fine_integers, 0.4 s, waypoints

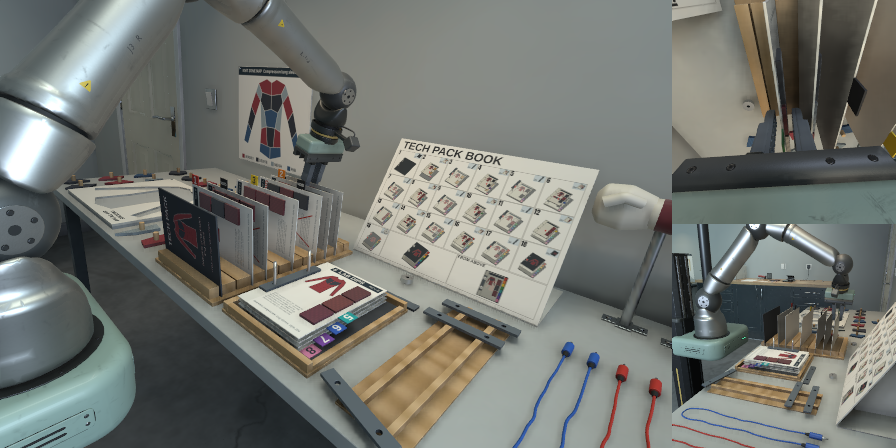R 597 116 145, -5 26 -96, -100 0 5, 18. Camera 12 -493 349, 71 62 -33, 68 -73 8
59674,11641,14516,-20967,21040,3321,1796

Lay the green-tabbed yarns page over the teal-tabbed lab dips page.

59376,11689,13253,-20928,20944,3082,1496
